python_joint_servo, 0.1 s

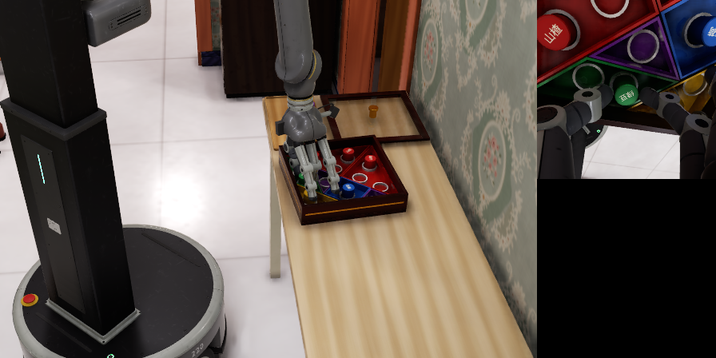R joints 52 65 -12 107 42 6 14, 253 -454 733, -6 -13 -99, -42 -89 15, 30, tips 0 -28 176, 30 95 176, 0 25 178, -30 95 176. Torso joints 871. Base. Camera -956 -1279 1814, 63 49 -60, 61 -79 0
arm.servo_j([0.915, 1.141, -0.206, 1.861, 0.732, 0.105, 0.240])
arm.gripper.move(0.030)
arm.move_thumb(0.000, -0.028, 0.176)
arm.move_index(0.030, 0.095, 0.176)
arm.move_middle(0.000, 0.025, 0.178)
arm.move_ring(-0.030, 0.095, 0.176)
torso.move(0.871)
base.move(0.000, 0.000, 0.000)

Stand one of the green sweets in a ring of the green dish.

arm.servo_j([0.915, 1.140, -0.206, 1.862, 0.731, 0.105, 0.240])
arm.gripper.move(0.037)
arm.move_thumb(0.000, -0.031, 0.176)
arm.move_index(0.030, 0.114, 0.165)
arm.move_middle(0.000, 0.029, 0.178)
arm.move_ring(-0.030, 0.115, 0.165)
base.move(0.000, 0.000, -0.001)
